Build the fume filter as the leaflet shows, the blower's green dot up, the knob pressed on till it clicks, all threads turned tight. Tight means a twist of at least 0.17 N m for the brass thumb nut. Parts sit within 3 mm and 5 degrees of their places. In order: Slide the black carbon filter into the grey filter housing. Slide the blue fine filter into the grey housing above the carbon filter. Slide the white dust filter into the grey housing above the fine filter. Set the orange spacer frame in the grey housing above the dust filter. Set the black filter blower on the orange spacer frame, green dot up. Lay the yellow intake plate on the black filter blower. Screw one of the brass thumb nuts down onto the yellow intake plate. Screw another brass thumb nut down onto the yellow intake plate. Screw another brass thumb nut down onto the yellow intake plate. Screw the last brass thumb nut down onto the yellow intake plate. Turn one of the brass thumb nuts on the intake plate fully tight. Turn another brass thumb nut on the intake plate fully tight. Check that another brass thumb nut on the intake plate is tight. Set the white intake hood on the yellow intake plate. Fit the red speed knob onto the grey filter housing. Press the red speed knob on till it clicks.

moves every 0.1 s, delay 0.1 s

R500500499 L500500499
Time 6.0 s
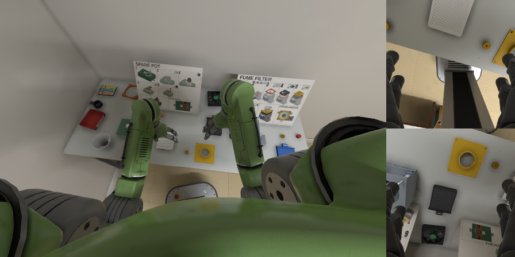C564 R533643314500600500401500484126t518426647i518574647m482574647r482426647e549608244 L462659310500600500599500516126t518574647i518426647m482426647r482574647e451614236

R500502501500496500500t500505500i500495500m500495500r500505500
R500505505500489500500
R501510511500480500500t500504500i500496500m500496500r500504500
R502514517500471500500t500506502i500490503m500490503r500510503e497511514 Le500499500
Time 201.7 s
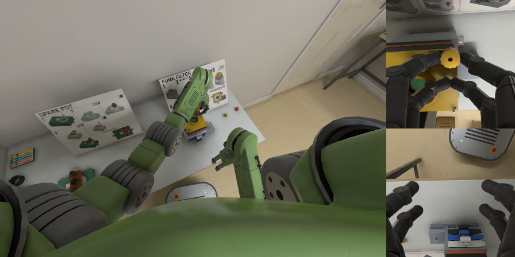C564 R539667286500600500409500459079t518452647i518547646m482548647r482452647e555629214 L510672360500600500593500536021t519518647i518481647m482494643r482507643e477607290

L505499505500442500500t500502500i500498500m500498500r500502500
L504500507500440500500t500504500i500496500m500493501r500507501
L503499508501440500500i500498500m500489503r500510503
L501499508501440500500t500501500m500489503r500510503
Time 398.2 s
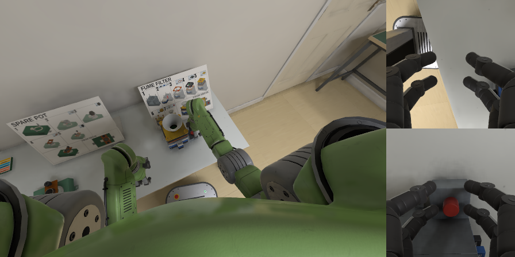C564 R504698340500600499542499409034t519475647i518525646m482525647r482475647e537623271 L446667273500600500482500598037t519526647i518474646m482474647r482526647e454623198

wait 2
Rt500505500i500495500m500495500r500505500
hold
Rt500505500i500495500m500495500r500505500
Rt500505500i500495500m500495500r500505500
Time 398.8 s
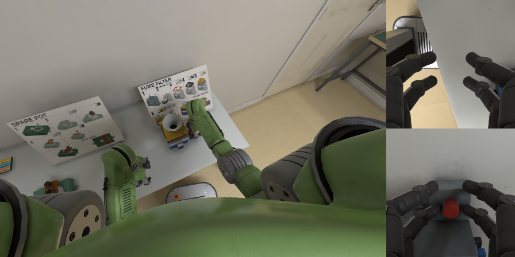C564 R504698340500600500542500409027t519478647i518522646m482522647r482478647e537623271 L446667273500600500482500598037t519526647i518474646m482474647r482526647e454623198

Rt500504499i500494498m500494498r500506498
Rt500514495i500480492m500479492r500521492
Rt500523489i500468483m500466482r500534482
Rt500521489i500471484m500465481r500535481
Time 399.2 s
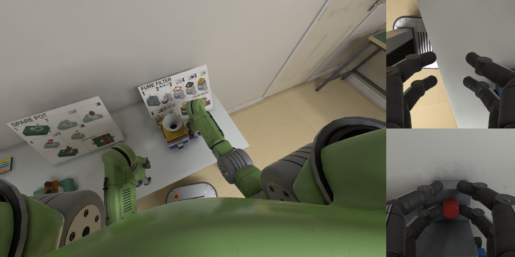C564 R504698340500600500542500409010t519486645i518512644m482518646r482482646e537623271 L446667273500600500482500598037t519526647i518474646m482474647r482526647e454623198

Rt500490504i500513506m500500501r500500501
R500497499t500489504i500515506
Ri500514506m500500501
hold
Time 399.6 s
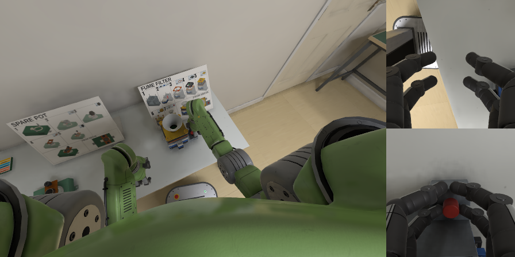C564 R504698340500600500542500409008t519486645i518511644m482518647r482481647e537623271 L446667273500600500482500598037t519526647i518474646m482474647r482526647e454623198

Rm500498500
Rr500503499
Rt500501500i500499500
Rt500494500i500506500m500504499r500497499
R500501500t500489500i500512500m500512499r500489499
Ri500511500m500512499r500488499
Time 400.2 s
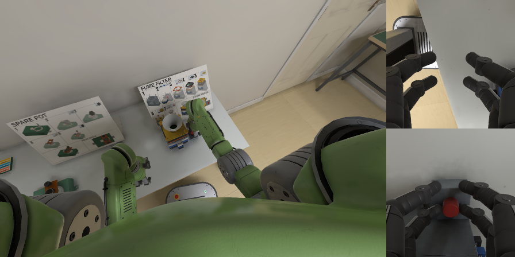C564 R504698339500600500542500409021t519481646i518518647m482519647r482481647e537623271 L446667273500600500482500598037t519526647i518474646m482474647r482526647e454623198

Rm500507500r500492500
R501500499r500498500
hold
hold
hold
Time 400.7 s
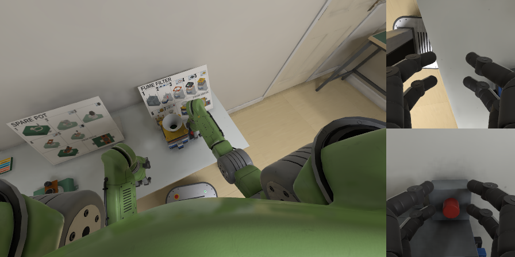C564 R504698340500600500542500409041t519471646i518529647m482530647r482471646e537623271 L446667273500600500482500598037t519526647i518474646m482474647r482526647e454623198

R500494499
R500485499
R502477499
R504472499
R511473497
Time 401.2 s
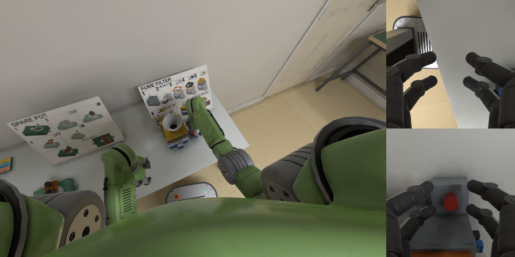C564 R504693340500600500542500409042t519471646i518529647m482529647r482471646e538622270 L446667273500600500482500598037t519526647i518474646m482474647r482526647e454623198

R521478496
R530483494
R537483494
R535485494
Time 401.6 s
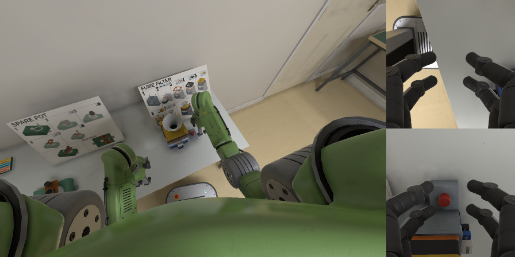C564 R512683338500600500542500409042t519471646i518529647m482529647r482471646e541620267 L446667273500600500482500598037t519526647i518474646m482474647r482526647e454623198

R527488495
R516493497
R507497499
hold
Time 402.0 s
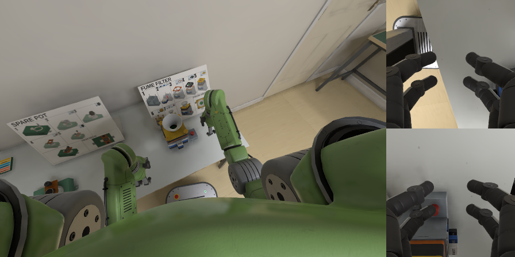C564 R523678337499600500542500409042t519471646i518529647m482529647r482471646e544618262 L446667273500600500482500598037t519526647i518474646m482474647r482526647e454623199

hold
hold
hold
hold
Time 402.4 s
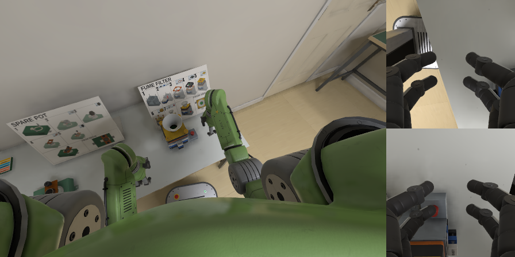C564 R524678336500600500542500409042t519471646i518529647m482529647r482471646e544618262 L446667273500600500482500598037t519526647i518474646m482474647r482526647e454623198

hold
hold
hold
hold
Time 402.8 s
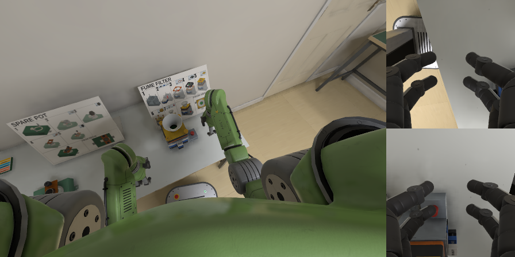C564 R524678336500600500542500409042t519471646i518529647m482529647r482471646e544618262 L446667273500600500482500598037t519526647i518474646m482474647r482526647e454623199

hold
hold
hold
hold
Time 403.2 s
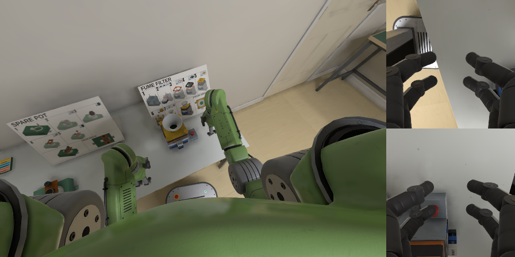C564 R524678336500600500542500409042t519471646i518529647m482529647r482471646e544618262 L446667273500600500482500598037t519526647i518474646m482474647r482526647e454623198

done
